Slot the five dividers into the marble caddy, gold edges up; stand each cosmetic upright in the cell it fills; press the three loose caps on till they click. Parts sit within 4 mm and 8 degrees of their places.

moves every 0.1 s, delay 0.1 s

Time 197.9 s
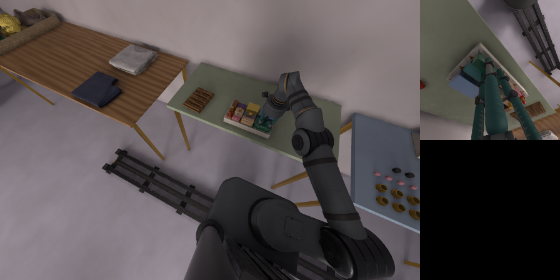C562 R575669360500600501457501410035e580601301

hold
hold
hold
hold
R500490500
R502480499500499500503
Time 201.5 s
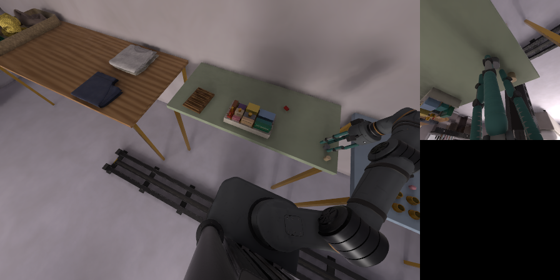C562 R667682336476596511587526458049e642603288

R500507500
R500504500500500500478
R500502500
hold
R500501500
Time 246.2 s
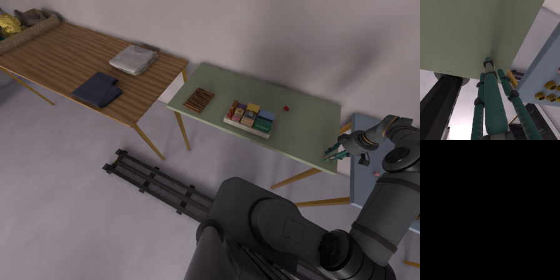C562 R663682318500600500583501556039e628586276

R500508500
R500503500500500500477
R500501500
R500501500
hold
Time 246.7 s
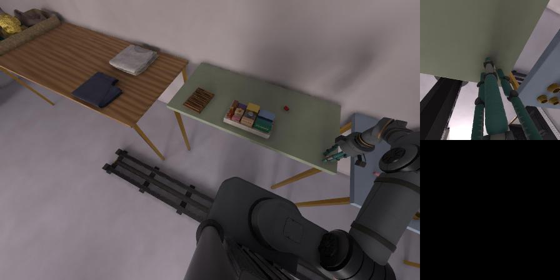C562 R663685318499600500583501556033e628588277

hold
hold
hold
hold
R499490500500499500490
R496479502500498500500
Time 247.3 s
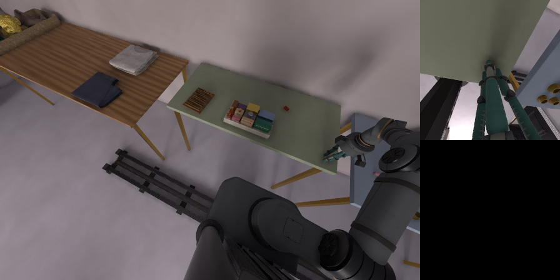C562 R663686318500600500583501556024e629588277

R484471509500494500500
R471470516500488500500
R461473522499484500500e476482509
R456479524499482501500e476488511
R454485526499481501500
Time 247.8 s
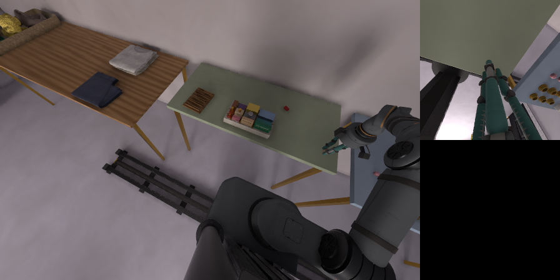C562 R652671324500600500573500569024e621578278

R453488527500481500500
R452491527500481500500
R452491527500481501500
R453491527500481501500e478497517
R453491526500481501500e478500517
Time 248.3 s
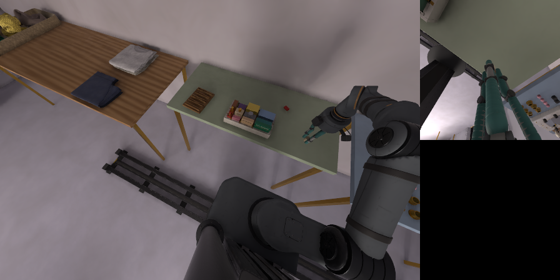C562 R626664339500600500543500590024e607572286

R453491526500481500500
R453492527500480500500
R453492528500480500500
R453491527500481500500
R453491526501481500500
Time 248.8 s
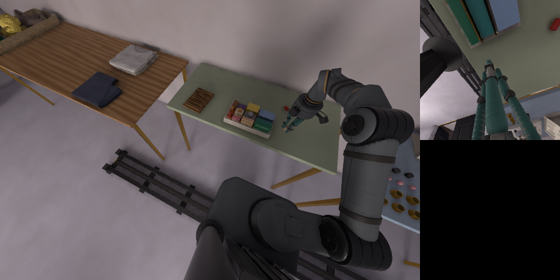C562 R600660353500600499508501600024e595571297

R453491526501481501500e478503522
R453491527500481501500e478505525
R453491527500481500500e474507527
R453492527500481500500
R452492527501481500500
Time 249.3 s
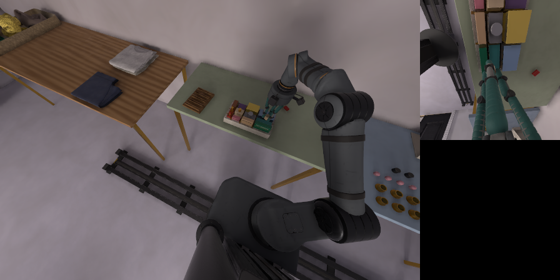C563 R575655368500600499471501596024e582573310

R452494527501480500500
R453496527501481500500
R454501526501481500500
R458507524501483500500
R469514517501488500500e478517518
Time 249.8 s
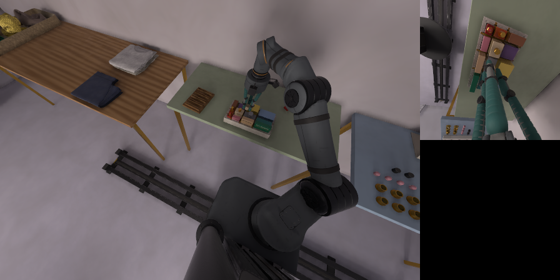C562 R549652382500600499439501579024e566576326

R483518510501493500500
R495512504
hold
hold
hold
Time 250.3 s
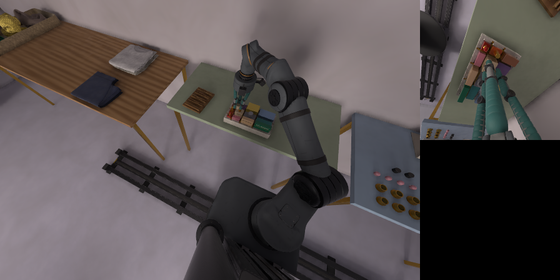C562 R540658387500600500429500571024e559581332

R504501500
R509502501
R511502501499501499500
R510502501
R505505500
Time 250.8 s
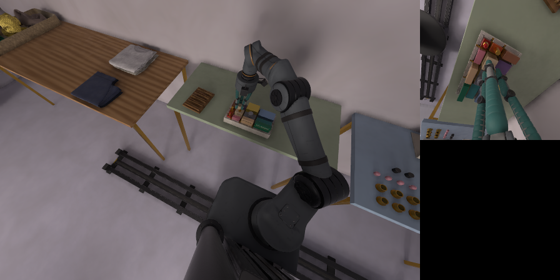C562 R543659388500600499430501571024e560581332

R503507500
R500508500
R499507500
R499504500
R500502500
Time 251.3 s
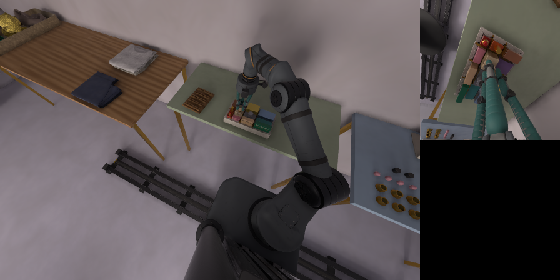C562 R544662388501600499430501572024e561583332

hold
hold
R500504500
R500508500
R500509500
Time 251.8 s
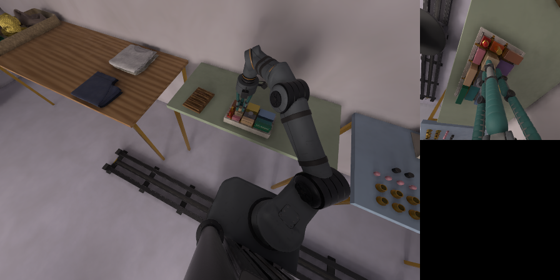C562 R544664388501600499430501571024e561583332

R500508500
R500507500
R500508499
R500509500
R500507499
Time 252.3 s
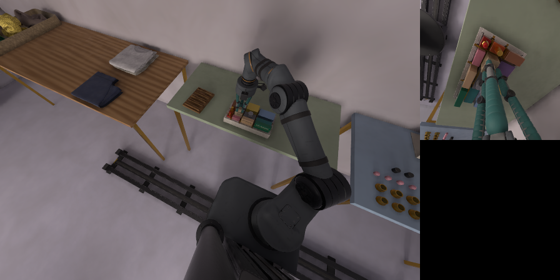C562 R544666388501600500430501571024e561585333

R500503499
R500498499
R500492499
R500488500
R500492500
R500497500
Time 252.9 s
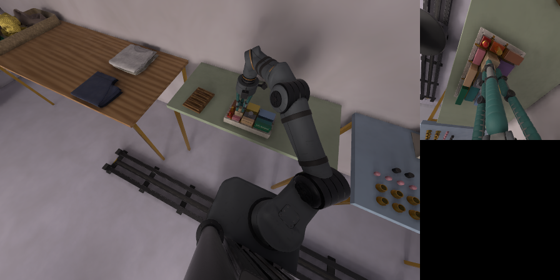C563 R544664387501600499430501572024e561583332

hold
hold
R500505500
R500510500
R500508500
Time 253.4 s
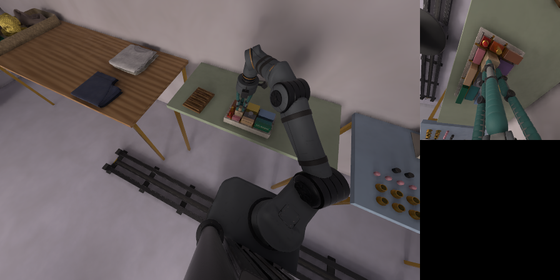C562 R544663388501600499430501572024e561583332

hold
hold
hold
hold
R500500500500500500510
R500500499500500500508
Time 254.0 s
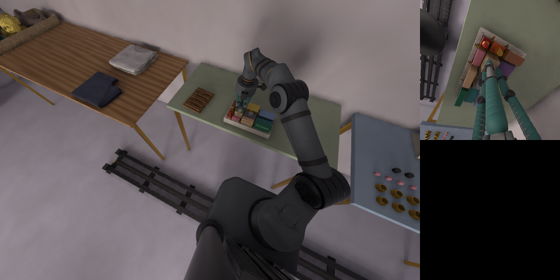C562 R544665388501600499430501571024e561584332

hold
hold
hold
hold
R500490500e500498500
R502479501501502500511e501492499
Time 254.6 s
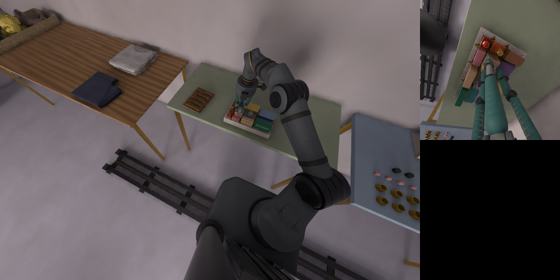C562 R544665387501600499430501571032e561584332

R508472503502509501500e507487495
R516473503503518502500e513486493
R523481505504526504500e520494491
R525491506505530505500e522499489
R527497507505531506500e523501490
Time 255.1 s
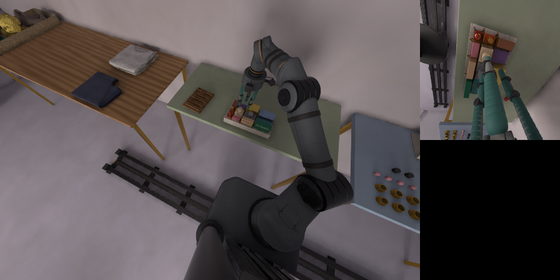C562 R550653389498600504450496587043e567579329

R527500507504532506500e522504490
R527502507504532507500e523508488
R527503506504531508500
R528504506504531508500
R527505506503531509500
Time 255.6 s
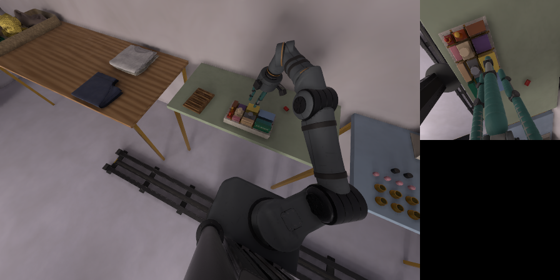C562 R565655393492599515509486599043e579583323

R526505507503531510500
R527505507503531511500
R528505507502530511500
R527506506501530512500e520514493
R527506507501530513500
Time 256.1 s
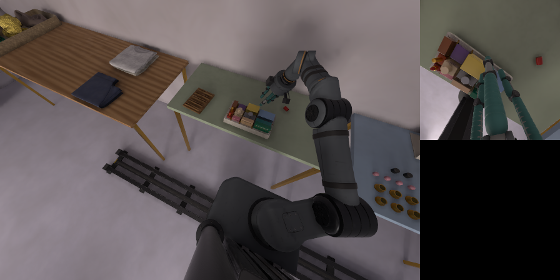C562 R580657397486596526565489575043e590588318

R528506507501530513500
R528505507501529514500
R527506506501529515500
R527505506500529515500
R527506506500528515500
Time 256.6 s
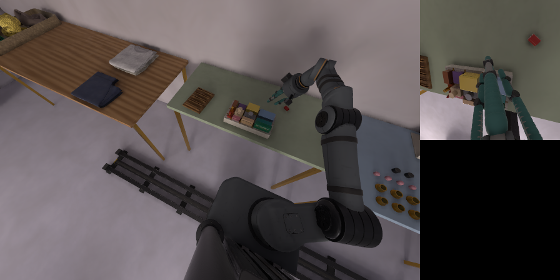C562 R595659400480591537596510528043e601594315

R528507507499528516500
R528507507499528517500
R527508507499527518500
R527509506499527518500e519518496
R527510506498526518500e518518497
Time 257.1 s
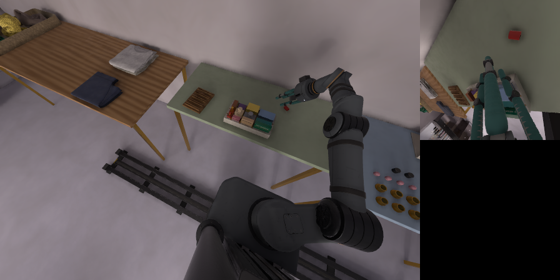C562 R610663404474585547588540476043e611600313

R527511506498526519500e519517499
R527515507497525520500
R525519506497523519500
R519521505498517514500
R512520503499511509500
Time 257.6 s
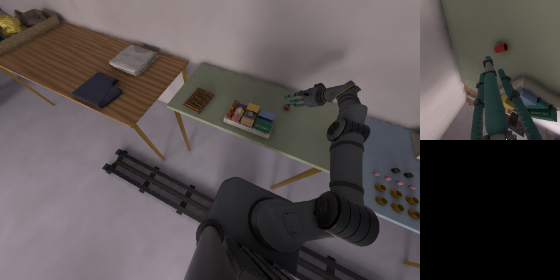C562 R624671407469577555548563439043e621610313

R505512501500505504500
hold
hold
hold
R500503501500499499500
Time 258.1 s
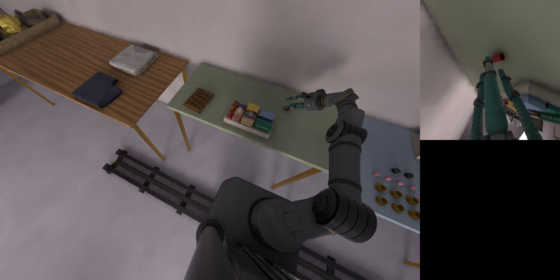C562 R628676408468575558536566434043e624614313

R501506501500498499500
R501510500
R500512500
R500513500
R500512500
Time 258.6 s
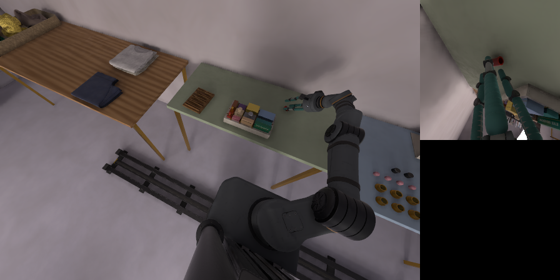C562 R628680408468576557537566434043e624616314

R500508500
R500504500500500500477
R500502500
hold
hold
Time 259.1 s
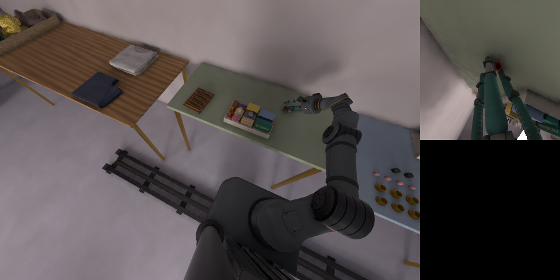C562 R628684408468575557537566434038e624618315

hold
hold
hold
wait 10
R500491498500499500500
R498481493500497500500
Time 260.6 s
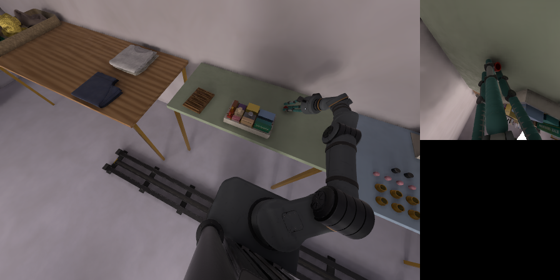C562 R628684408468575557537566434027e624618315

R494480476499490500500
R490484460499483499500
R487491451499479500500e508492477
R485497447499477501500
R486503447499477501500
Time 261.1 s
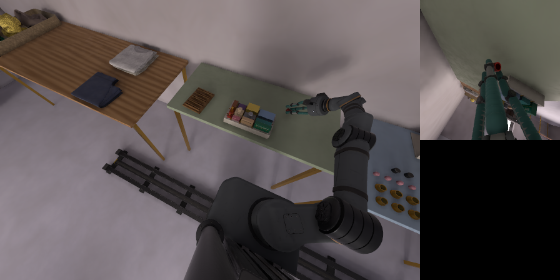C562 R624676393458576549552565444027e626611306

R487507450499478502500
R489512463499484502500
R493514477500490501500
R496510490500494501500
hold
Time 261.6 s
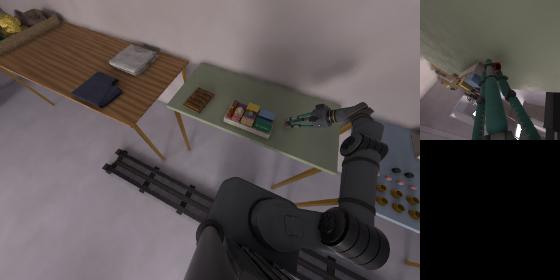C562 R618680371444575534566566463027e628611298

R500501500
hold
hold
hold
R500500500
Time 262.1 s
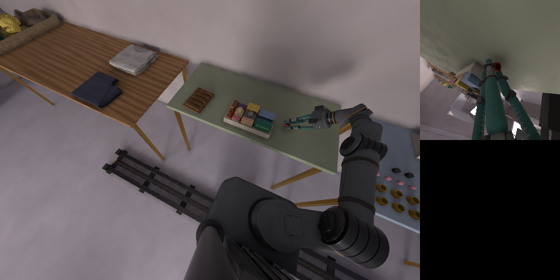C562 R618681370443575532566566464027e629611298

hold
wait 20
R501503501499502500500
R501506501499503501500
R501507501
R501506500
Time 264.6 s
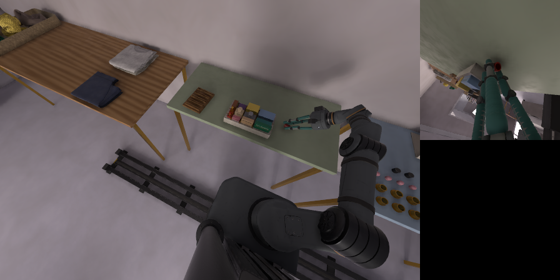C562 R618682371443575533565566462027e629612298

R500504500
hold
hold
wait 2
R500500500500500500510
hold
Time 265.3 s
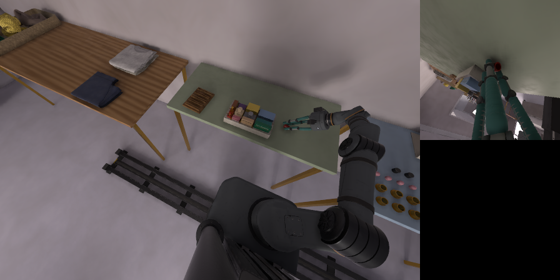C562 R618684371443575533565566462027e629613298

hold
hold
hold
hold
hold
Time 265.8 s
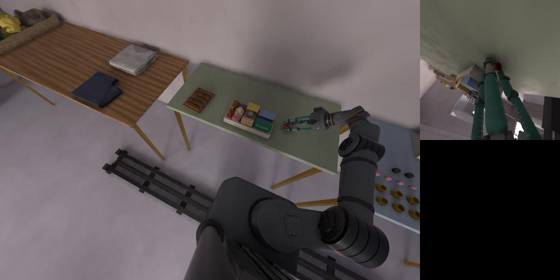C562 R618684371443575533565566462037e629613298

hold
hold
R500489500500499499500
R500480500501496497504
R499479500504488489500
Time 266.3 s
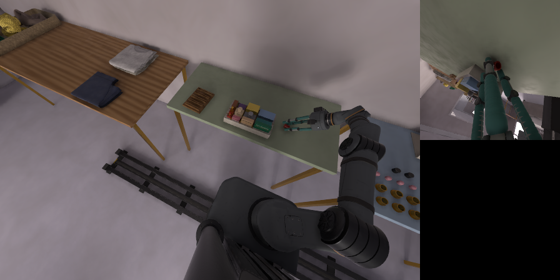C562 R618683371443575533565566462037e629612298

R499485500507480482500e486483503
R499489500508476479500e484485505
R500493500507474479500e484485508
R500494500505473480500e484487510
R499496500503472481500
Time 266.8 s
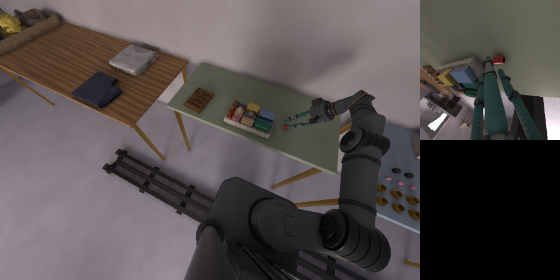C562 R618674371458587525590544498041e622603300

R500496501502471482500
R500497500501471482500
R500497500499471483500
R499497500498471484500
R500498500497470485500
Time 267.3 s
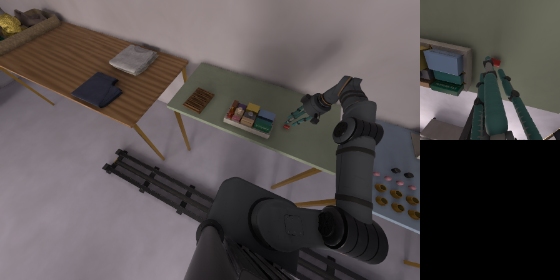C562 R618672371480597511586512549041e613596307

R500498500495470485500
R500497500493470486500e481495518
R499497500492470487500
R500498500491470488500
R500498500489469489500
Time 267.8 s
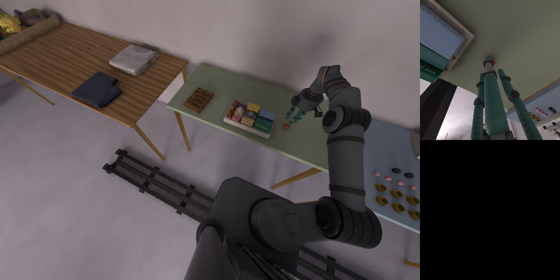C563 R618671370504600497547501588041e604591315

R500498500488470490500
R499498500487471490500
R499498499485471491500
R499499499483472492500
R500500500482472493500e480506521
